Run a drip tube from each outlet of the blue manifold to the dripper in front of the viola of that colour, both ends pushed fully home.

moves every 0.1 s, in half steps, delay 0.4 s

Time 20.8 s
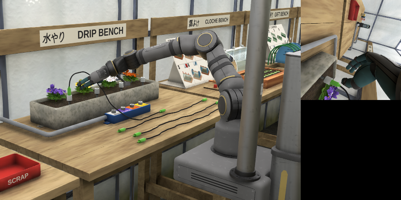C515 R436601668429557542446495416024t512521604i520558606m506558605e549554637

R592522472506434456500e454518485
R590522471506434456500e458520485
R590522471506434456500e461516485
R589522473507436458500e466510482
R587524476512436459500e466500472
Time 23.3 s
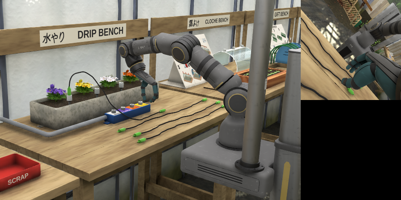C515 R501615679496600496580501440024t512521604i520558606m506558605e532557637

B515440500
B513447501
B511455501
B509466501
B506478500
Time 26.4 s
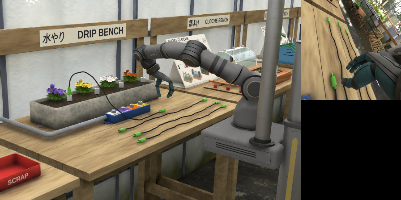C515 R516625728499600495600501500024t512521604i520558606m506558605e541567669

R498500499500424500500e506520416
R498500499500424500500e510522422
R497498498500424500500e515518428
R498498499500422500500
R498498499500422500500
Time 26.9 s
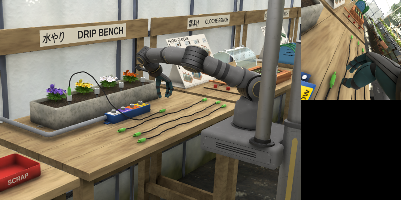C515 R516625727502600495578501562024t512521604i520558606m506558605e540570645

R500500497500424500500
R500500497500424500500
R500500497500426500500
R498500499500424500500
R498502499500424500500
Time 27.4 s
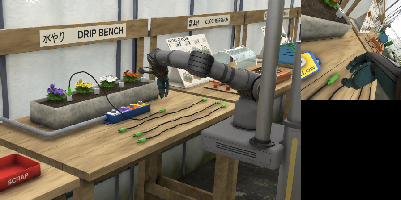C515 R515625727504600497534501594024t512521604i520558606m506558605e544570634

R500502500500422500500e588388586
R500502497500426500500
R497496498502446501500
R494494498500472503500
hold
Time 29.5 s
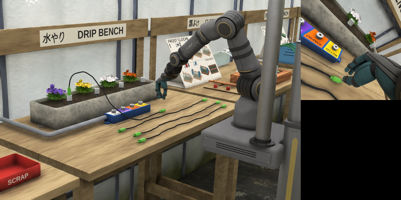C515 R514626725505600502442501582007t513528604i520547606m506549606e571537653

R500500500500498500500t500489500i500516500m500514499
Rt500490500i500514500m500513500
hold
hold
hold
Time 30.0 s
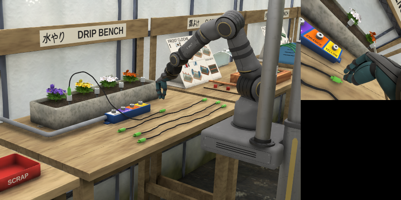C515 R514626725505600503442501581011t513527604i520550605m506551605e571537653

hold
hold
R498502499
hold
hold
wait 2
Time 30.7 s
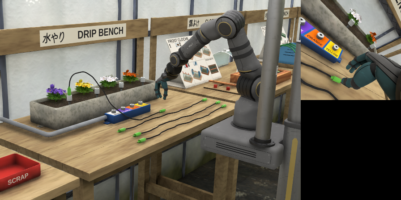C515 R514626725505600503442501581024t513521604i520558605m506558605e571536653

R499502502t500506500i500494500m500495500
hold
Ri500494500m500494500
Rt500504500i500494500m500494500
Rt500504500i500494500m500494500
Rt500504500i500494500m500494500
Rt500504500i500493500m500494500
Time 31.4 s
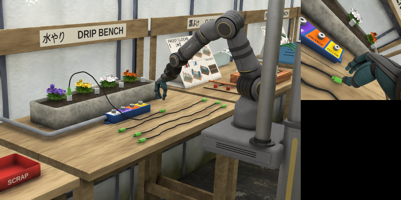C515 R514626725505600503442501581015t513526604i520553606m506554605e571537653

Rt500498500i500501500m500504500
R500500500t500491500i500511499m500511499
Rt500490500i500515500m500512500
R500500500501498498500i500510500
hold
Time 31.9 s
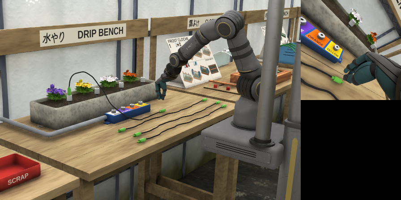C515 R514626725505600503442501581001t513531605i521544606m506545606e571537653

hold
hold
hold
hold
hold
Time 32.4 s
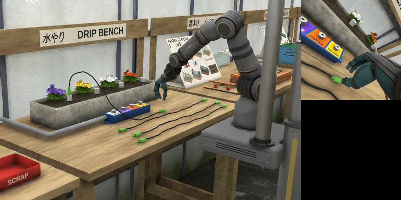C515 R514627725505600503441501581024t513521605i520557606m506557606e571537653

R499500502
hold
hold
hold
R500502500
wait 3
R499502502t500503500i500496500m500496500
Rt500505500i500494500m500494500
R499502502t500505500i499494500m500494500
Rt500505500i499493500m500494500
Rt500504500i500493500m500494500
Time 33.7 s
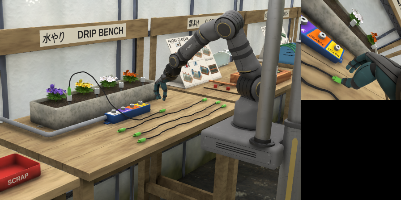C515 R513627724505600503441501581023t513522605i521557606m506557606e570537653

Rt500504500i500493500m500494500
Rt499505500i500493499m500494499
Rt499505500m500495499
R498500499499502504500t500505500
R492502497493510512500t500505500
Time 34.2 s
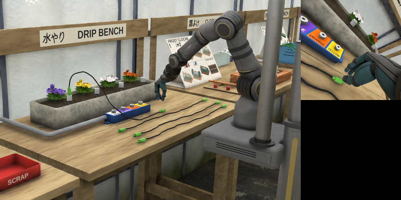C515 R513627724505600503441501581006t513529605i520546606m506547606e570537653

R485502493486524522500t500504499i499498500m499498500
R476502492476540534500t501509496i499495498m499495498
R469500488466554547500t501510496
R463496489458568558500t501504499i499498499m500498499e512494524
R458490493449582569500i499499500e515492527
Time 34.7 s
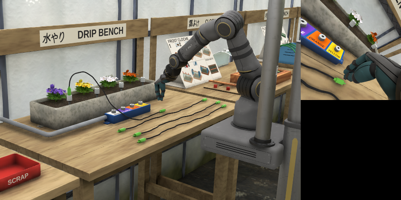C515 R512628724501600501444500583000t513534605i520542605m506543605e570537653

R457482497440598578500e516492528
R461474505432610584500e518492526
R469466517423622590500e522492527
R482464527415632594500t500503499
R498464536409640599500
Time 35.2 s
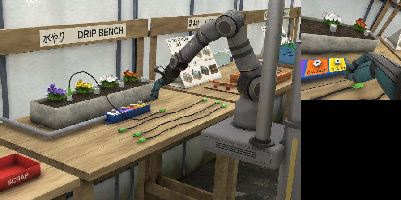C515 R503626721455587482489514598000t513535604i520542605m505541605e572536657

R517468541403648600500
R535476542399654601500e530490520
R551488539397656600500e528492516
R558498532397656597500e526494515
R560510521400652594500e520496510
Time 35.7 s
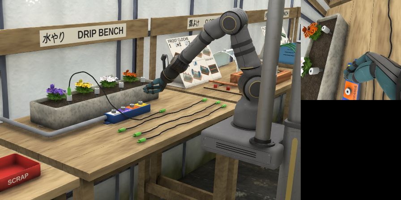C515 R497616728408523531534587536000t513534605i520541605m505541605e577534663

R554516509402648591500e518496509
R545518497407642588500e515496509
R533516487411636583500
R520512480416626577500
R510508477422616569500
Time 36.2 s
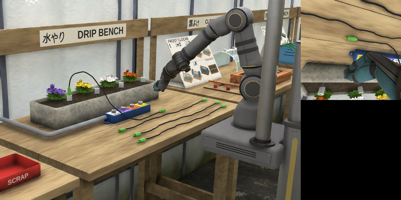C515 R511616736479531593450578462000t513534605i520541605m505541605e583532666

R501504476428606563500
R493498477436594557500
R487494480445580548500
R487492485452566539500
R489492489461552531500
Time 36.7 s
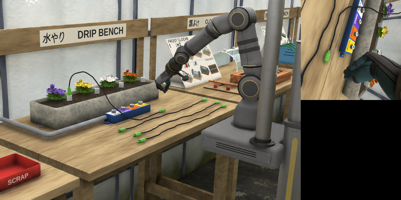C515 R517620731521585549402517512000t513534605i520541605m505541605e585532667

R490492493473538522500
R494494495485522513500
R497498498492510507500
hold
hold
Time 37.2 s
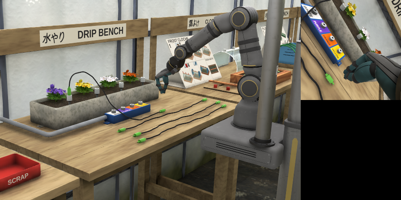C515 R515619726508599509416502554000t513534605i520541605m505541605e586532667

hold
hold
hold
hold
hold
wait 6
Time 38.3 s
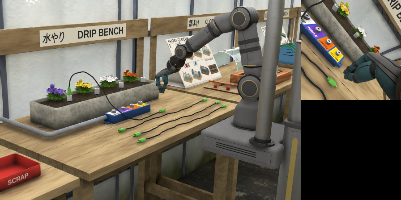C515 R514619725504600503420501560000t513534605i520541605m505541605e587532667

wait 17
R502524501t500503499i500500499m500500499
R502544501t500497500i501506501m500506500
R502542501t500490500i502513501m500513501
Rt500487500i501515500m500515501
Ri500513499
hold
hold
R499526502
R499554502
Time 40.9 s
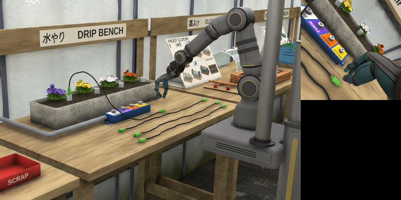C515 R514625725504600503420501560012t512527605i521550606m505553606e584532669

R499576502
R499576502
R500564500
R502546501
R502524501
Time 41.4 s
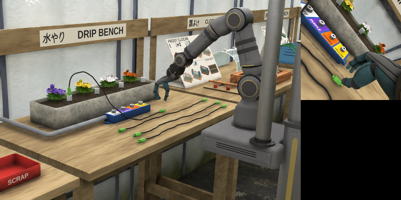C515 R514629725504600503420501560024t512521605i520558605m505558606e582533671

R502510501
hold
hold
Rt500506500i500495500m500494500
hold
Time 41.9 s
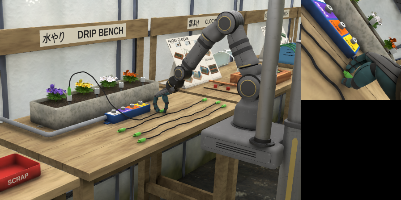C515 R514642725504600504420501560024t512521605i520558605m505558606e575537677

Rt500506500i500495500m500494500
Rt500505500i499494500m500494500
Rt500505500i499494500m500494500
Rt500500499i499493499m500499499
Rt500500499i500492499
Ri500493500
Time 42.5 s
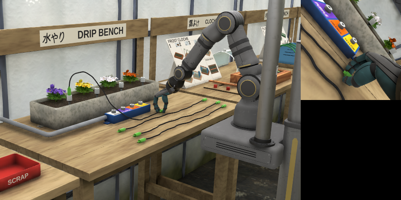C515 R514642726503600504420500560014t512527605i521555606m505552606e575537677

Rt500504499i500498499m500497499
Rt501512497i499496498m500494498
Rt502518494i498493496m499491496
Rt502519493i498491496m499491496
R500500500m499490495
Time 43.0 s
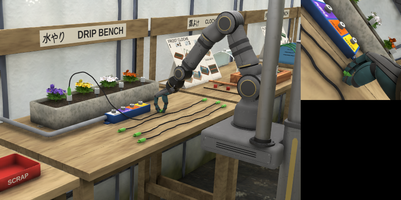C515 R514642726503600504420500560011t512526604i521548607m506551605e575537677

R500492500
R500478500m500490496
R500460500
R502450501
R502448501
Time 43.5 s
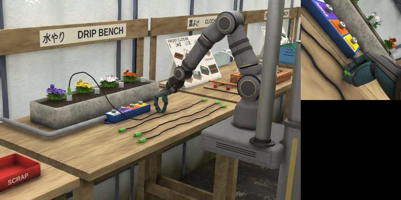C515 R514642725503600504420501560007t513529604i520548605m505550605e575537677

R500460500
R499478502
R500492503
hold
hold
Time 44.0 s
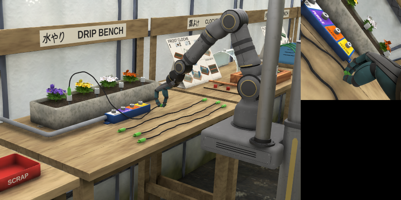C515 R514633725504600503420501560007t513529604i520548605m506550605e580534672

hold
R486472502497504508500
R469446501494508518500
R438428502488518536500
R414432500484526551500
R408446498482530557500
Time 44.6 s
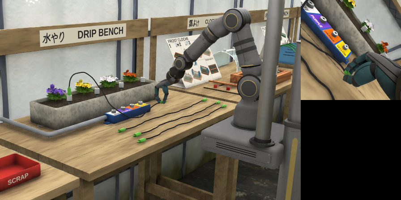C515 R514631725504600503420501560007t513529604i520548605m506550605e581534672

R421460495482530557500
R439478488480530558500
R449490484480530563500e524520574
R454496477477532566500e513528575
R455500473476530567500
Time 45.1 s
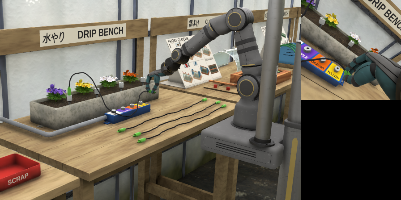C515 R499618725476597496431486571007t513529604i520548605m506550605e584533673

R458504473477532566500
R458506473479532567500
R458508465480534565500
R461508455480532565500
R467510442480532563500
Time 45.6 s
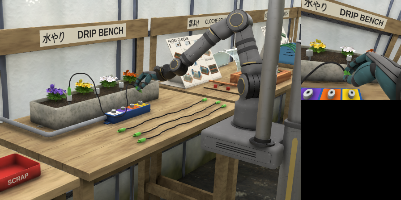C515 R485615720429570493465474590007t513529604i520548605m506550605e586540692

R472512431479530560500
R479526439485524546500
R489542459490516530500
R495540481496508515500
hold
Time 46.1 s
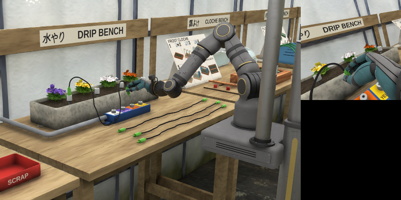C515 R476615712405530504498480598007t513529604i520548605m506550605e574554703

hold
hold
R502500501500500500500
hold
hold
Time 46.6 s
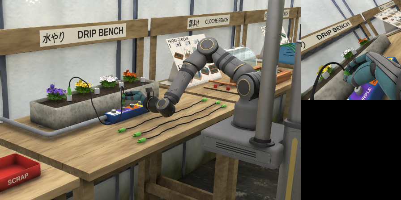C515 R473622703401509515514490599007t513529604i520548605m506550605e561569705

hold
hold
hold
R499504502497500500500
R499508502496500499500
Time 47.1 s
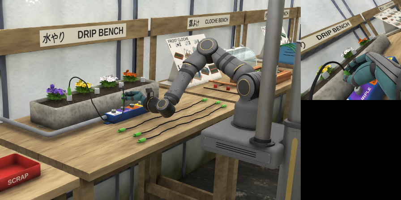C515 R473622703401509515514489599007t513529604i520548605m506550606e561569705

R499512502
R502510501
R502510501
R502510501
R499510502
R500510500
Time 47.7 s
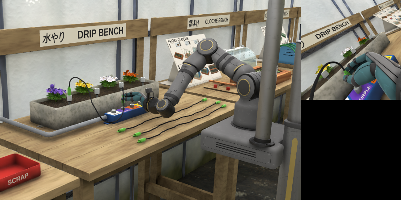C515 R473623703401509514514491599007t513529604i520548605m506550606e560570705

R500512500t502516494i498493497m498491496
R500514500t502517494i498492497m498490496
Rt502518493i498491497m499490495
hold
Rm499489495
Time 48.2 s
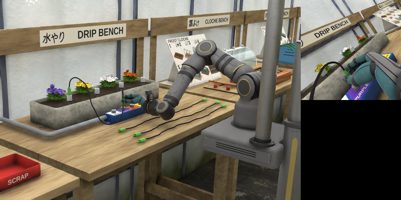C515 R473625703401509514514491599007t513529604i520548605m506550606e560572705

hold
hold
R501508498t502525488i496486494m499485492
R501510498t503528486i496484493m499483491
R501514496t503529485
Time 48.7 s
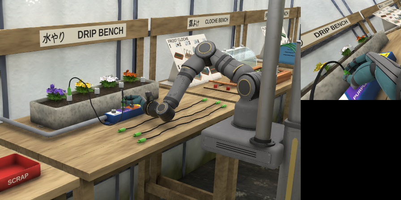C515 R473626703401509514514491599007t514530604i521549605m506550606e559573705

R499520494
R498524493
R498528493
R497528490
R497530490
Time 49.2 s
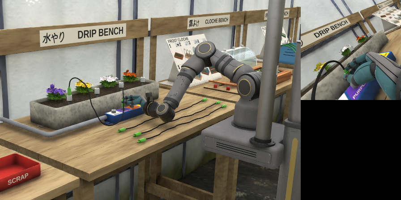C515 R473627703401508515514491599006t515532603i522550606m503550606e558573705

hold
R498526493
hold
hold
R498514496t500523488m502481491
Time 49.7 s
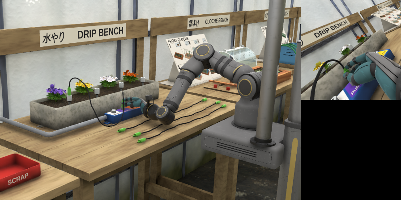C515 R473629702401507515515490598006t517534603i524552606m502552606e557576704

R498502499t499522489i493482493m502482492
R500494500t499521490
R499488502t499520490m500483492
Ri497483494
Rt503521490i498485495
Rt503521490i497485494
hold
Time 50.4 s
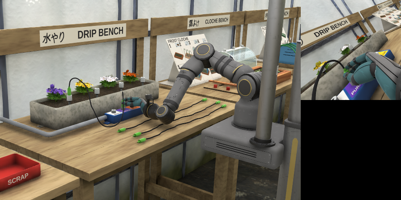C515 R473628702401509515514490599006t514533603i520552606m502552606e558574705

hold
Rt502521491m501484493
Rt502514494i499490496m501489495
Rt501500499i500500499m501498498
Rt500490501i500507500m500505499
Rt500489501i500508500m501506499
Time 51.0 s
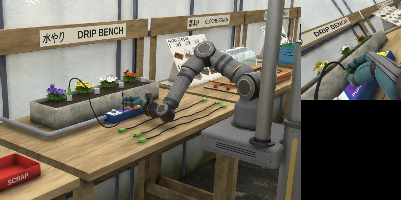C515 R473628703402509515514491599006t513532604i520550606m504552606e558573705

Rt500490501i500507499m501505499
Rt500496500i500503499
Rm500501500
Ri500499500
hold
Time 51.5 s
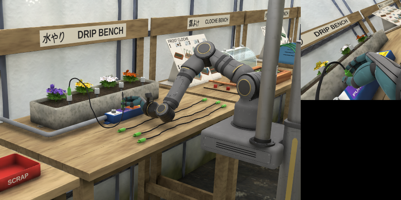C515 R473627702401509514513491599023t513522605i520557605m506557605e558573705

Rm500499500
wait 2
R529490495e515488507
R555482487502498494500e531470512
R560474468507488478500
R542472452513478460500
R519476439517470448500
R506482434520466442500
R497496429519466439500
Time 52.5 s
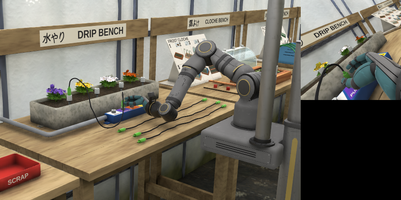C515 R477626701402510514513491599024t513521604i520557605m506558605e561571706

R494510422520466437500
R493526417519466439500
R492534415519466439500
R488530420519466439500e486482462
R484518429520466437500e486484462
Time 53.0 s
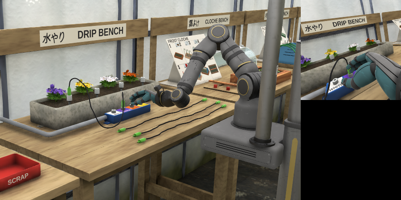C515 R482623686414551496482477596024t513521604i520557605m506557605e570550696

R476494443520466437500e492484464
R469472456519466439500e494486468
R464458465520466442500e485500481
R466460469517466445500
R473480476514472453500
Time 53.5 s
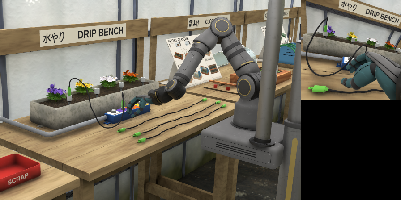C515 R481630667450586489447480583024t513521604i520557605m506557605e568545687

R481500483511480463500
R489510491507488478500
R497506498
hold
hold
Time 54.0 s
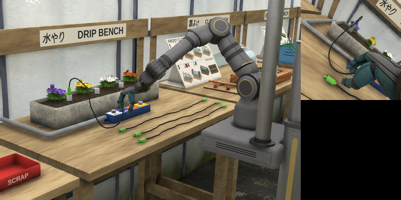C515 R475624660492600494424497565024t513521604i520557605m506557605e562548684

hold
R500528503
R500554503
R502576501
R500574500
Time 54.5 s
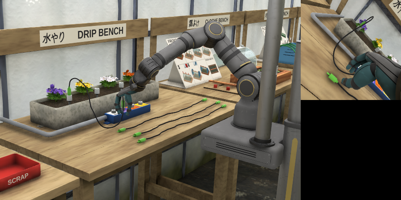C515 R474625659499600497422501562024t513521604i520557605m506557605e560550684

R502562501
R502546501
R502526501
hold
hold
